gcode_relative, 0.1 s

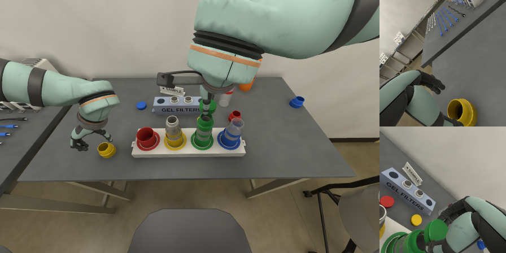R 418 -43 209, 0 0 -100, 98 -19 0, 36, tips 13 10 104, 18 58 105, 3 59 105. L 378 311 66, 0 0 -100, 34 -94 0, 63, tips 12 -1 104, 17 -77 106, 3 -77 105. Base. Head 0 43. Camera 172 3 443, 59 0 -81, 0 -100 0

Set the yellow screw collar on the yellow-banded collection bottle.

T1 G91 G1 X-0.2 Y0.4 Z0.0 A0.0 B0.0 C0.0 S21.0
T2 G91 G1 X-0.4 Y-0.1 Z-0.3 A0.0 B0.0 C0.0 S62.6
